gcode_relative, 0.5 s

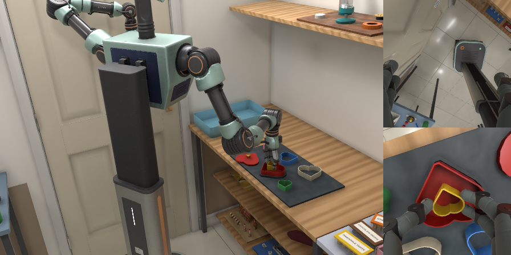R 383 -370 881, -1 -1 -100, 70 72 -2, 37, tips 0 -27 145, 12 26 146, -12 27 146. L 314 327 1324, 0 0 -100, 0 -100 0, 126, tips 0 75 145, 12 -74 147, -12 -74 147. Base. Camera -1104 -1030 1852, 73 54 -43, 56 -82 -8

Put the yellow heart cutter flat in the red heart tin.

T1 G91 G1 X-0.1 Y-0.8 Z-16.5 A0.0 B0.0 C0.0 S21.2
